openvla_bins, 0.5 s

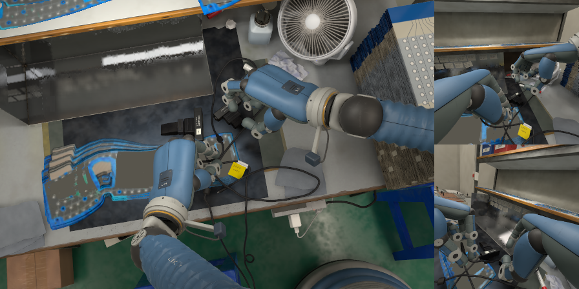R 55 -72 967, -42 28 87, -64 -77 -6, 11, tips 30 49 176, 32 101 178, 11 70 120, -19 65 106. L -11 36 960, 45 -5 89, 29 95 -9, 0, tips 27 -60 200, 30 -86 201, 11 -72 101, -19 -69 90. Camera 1066, 0 -23 -97

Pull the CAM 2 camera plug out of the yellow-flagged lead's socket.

117 134 145 127 124 121 18 128 128 128 128 128 128 128 128 128 128 128 128 122 131 128 128 128 128 0 128 131 129 128 124 130 128 128 128 128 128 128
